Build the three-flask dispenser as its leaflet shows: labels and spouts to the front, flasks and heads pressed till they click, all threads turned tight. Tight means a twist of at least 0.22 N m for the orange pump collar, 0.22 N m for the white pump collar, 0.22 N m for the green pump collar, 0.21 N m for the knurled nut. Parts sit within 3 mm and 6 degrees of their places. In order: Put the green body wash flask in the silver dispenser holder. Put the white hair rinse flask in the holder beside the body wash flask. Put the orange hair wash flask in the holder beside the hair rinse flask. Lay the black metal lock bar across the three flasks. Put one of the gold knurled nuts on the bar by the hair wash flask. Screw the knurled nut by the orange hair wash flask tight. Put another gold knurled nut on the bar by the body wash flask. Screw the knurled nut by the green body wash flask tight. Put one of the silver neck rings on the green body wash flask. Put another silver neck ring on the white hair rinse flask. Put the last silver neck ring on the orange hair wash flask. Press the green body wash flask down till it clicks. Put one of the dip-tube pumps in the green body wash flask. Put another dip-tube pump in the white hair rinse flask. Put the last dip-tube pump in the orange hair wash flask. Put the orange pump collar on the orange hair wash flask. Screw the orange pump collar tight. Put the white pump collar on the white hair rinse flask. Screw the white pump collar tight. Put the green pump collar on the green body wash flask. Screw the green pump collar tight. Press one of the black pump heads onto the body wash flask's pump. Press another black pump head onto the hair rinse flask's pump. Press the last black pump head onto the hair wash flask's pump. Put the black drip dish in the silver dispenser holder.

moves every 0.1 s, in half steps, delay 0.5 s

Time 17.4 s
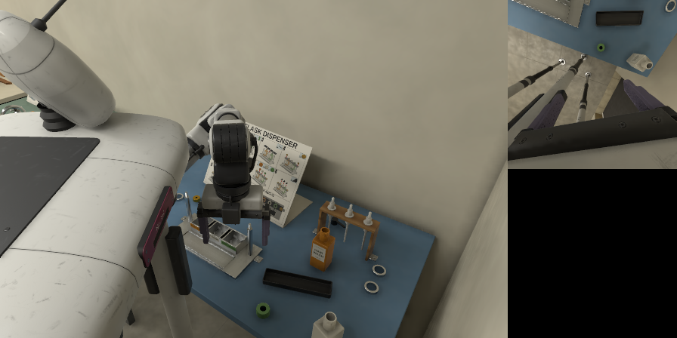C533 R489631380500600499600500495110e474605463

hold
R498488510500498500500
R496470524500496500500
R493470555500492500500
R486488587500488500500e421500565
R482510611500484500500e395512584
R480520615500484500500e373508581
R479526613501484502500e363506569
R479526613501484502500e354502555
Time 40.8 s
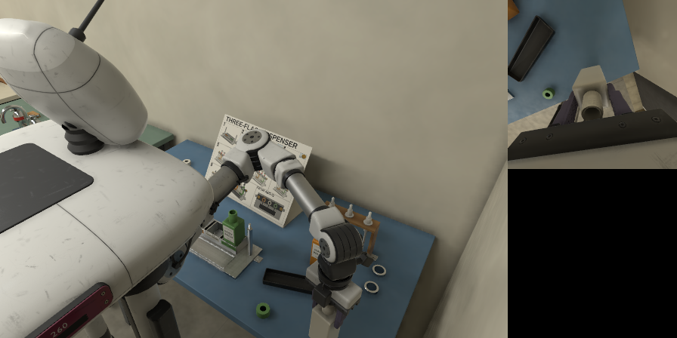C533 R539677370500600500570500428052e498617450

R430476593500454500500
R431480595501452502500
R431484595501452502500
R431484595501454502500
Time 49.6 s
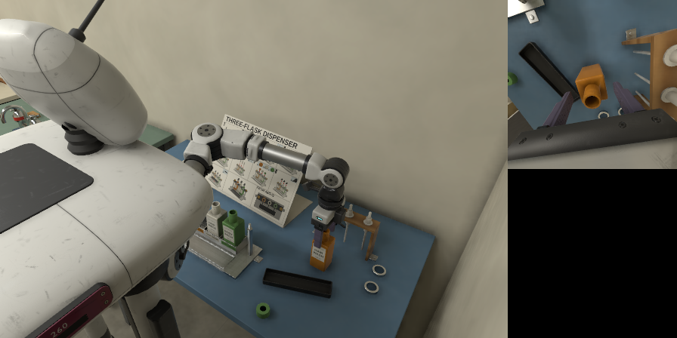C533 R550687436500600500561500580075e466623467

R500500500500498500460
R500500500500498500460
R500500500500500500460
hold
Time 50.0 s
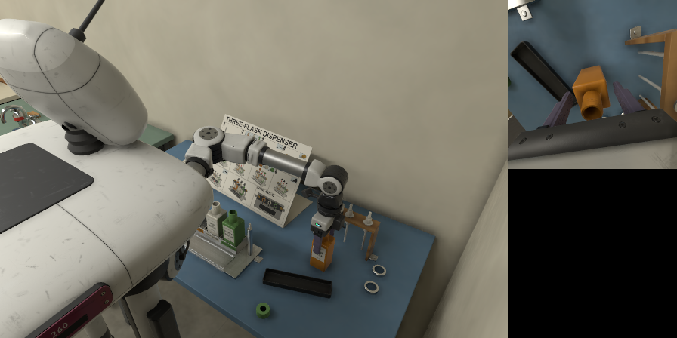C533 R550692436500600500561500580075e467625468

R500498500500500500460
R500498500500500500490
R500500500500500500490
R500500500500500500490
hold
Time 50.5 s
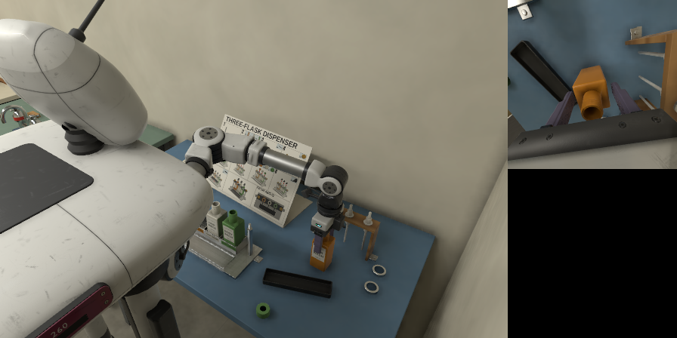C533 R550692436500600500560500580061e467625468

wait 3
R498474501
R494448505
R479424521
R461418535
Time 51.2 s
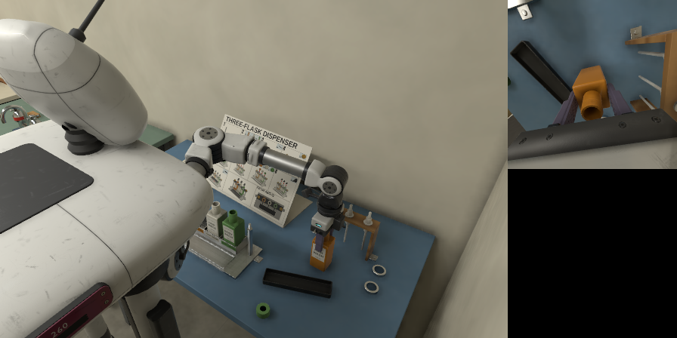C533 R550692436500600500560500580052e467625468

R442424552
R430440560
R423456568
R417464570500498500500
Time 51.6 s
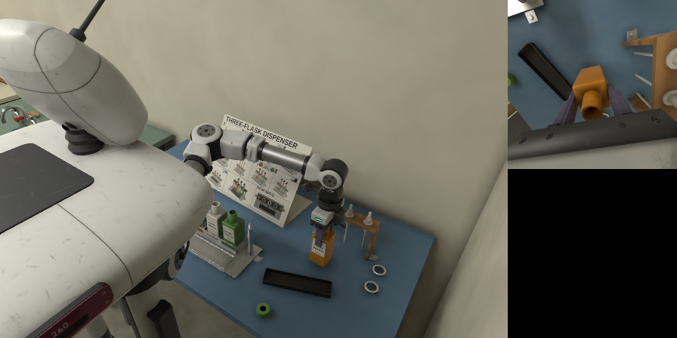C533 R550687436500600500560500580052e466622467

R415468569
R411470564
R409470561
R406470555
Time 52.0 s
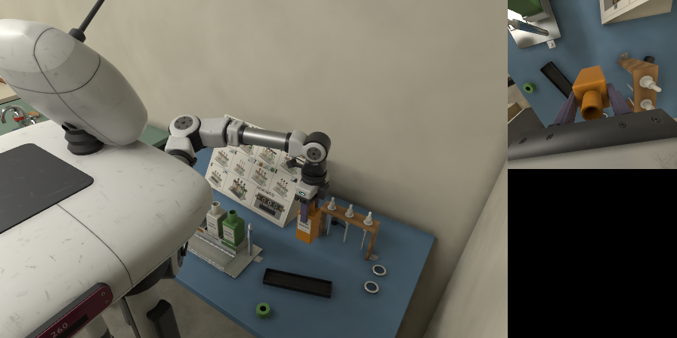C533 R537671447500600500560500580052e452616468

R401470549
R399470543
R397470535
R395470530
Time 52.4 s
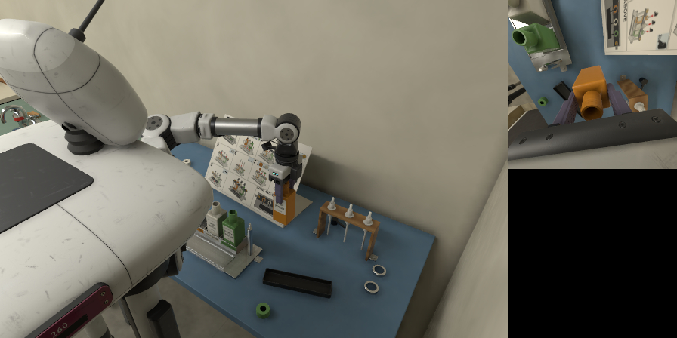C533 R519665461501600500560499580052e432615467

R393472520499498503500
R390472514e415494444
R391472512e417480432
R392474509e421488430
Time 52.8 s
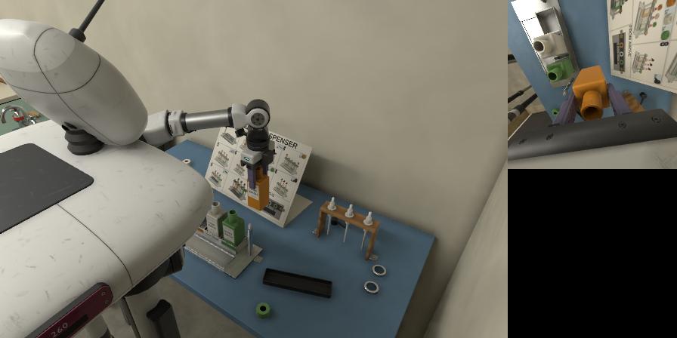C533 R499658470501600500560499580052e412615462

R394488508e426504432
R400510508e432498427
R430548505e449506444
R463582501e466530474
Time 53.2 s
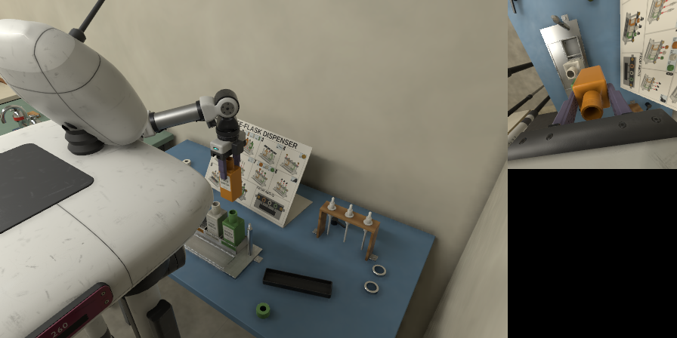C533 R479653474500600500559500581052e394616452

R489606500e479550496
R498608501e486550504
R500588500e491540504
R501562497
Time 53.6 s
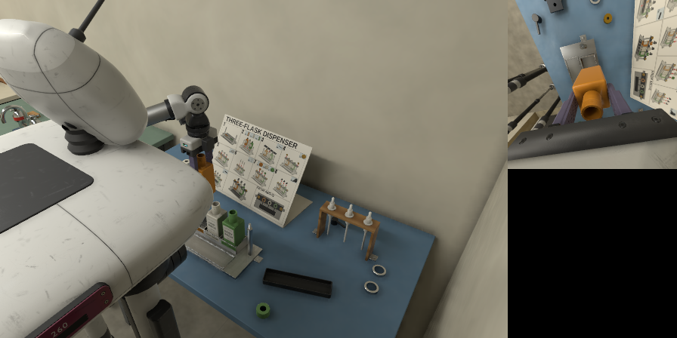C533 R455652475500600500559500581052e379615437

R500532500
R500512500
hold
hold
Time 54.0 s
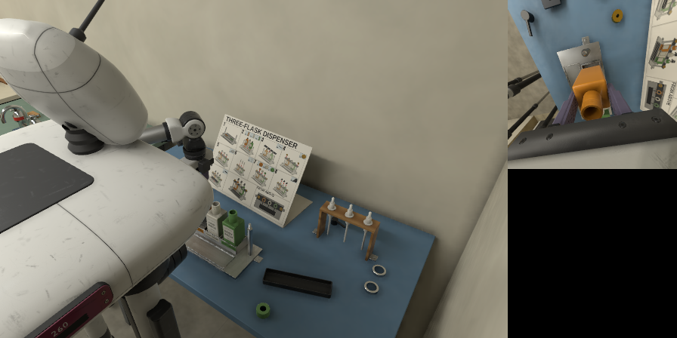C533 R453673475499600500559500581052e374622434

R501508497501500497500
R501518497
R501524497
R502524499
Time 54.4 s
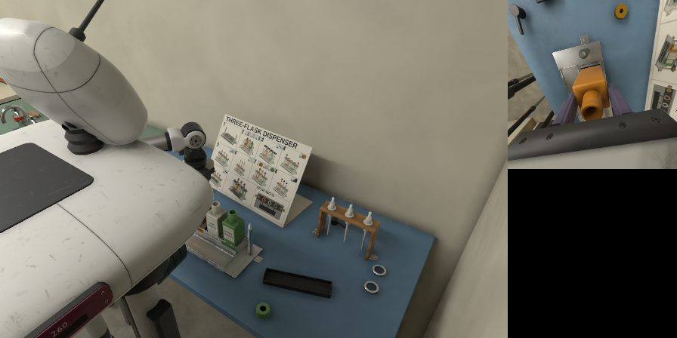C533 R453679475500600500559500581052e373626435

R500524500
R500524500
R500522500
R502524499
R500524500
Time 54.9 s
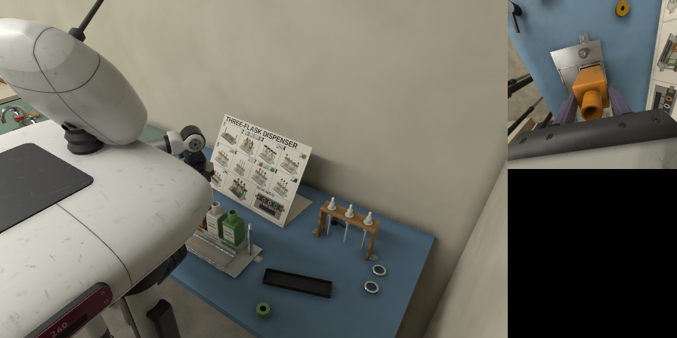C533 R453682475501600501559499581052e372628434

R500524500
R500524500
R500528500
R502528499
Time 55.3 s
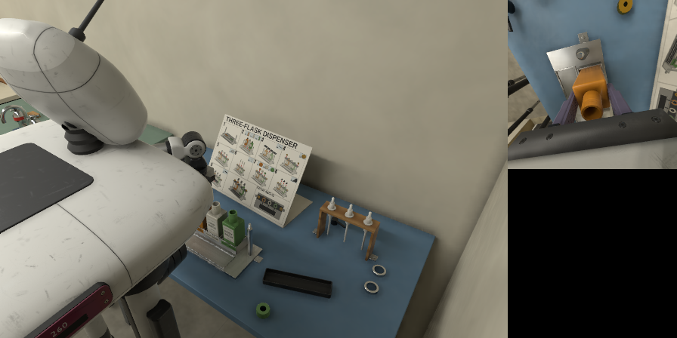C533 R453687475501600501559499581052e372631435

hold
hold
R500522500
R500516500
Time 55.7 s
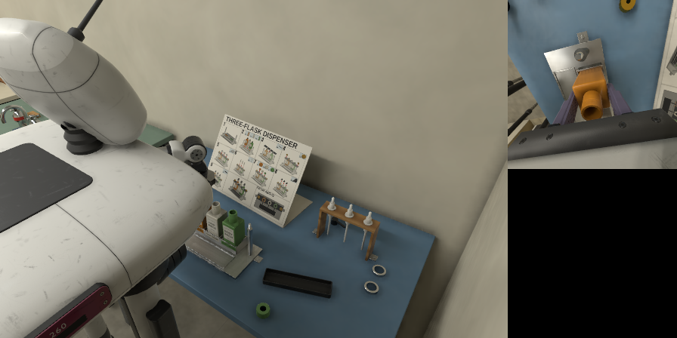C533 R453690475500600501559499581052e372632435

R500508500
R500504500499500498510
R502502499500500500507
hold
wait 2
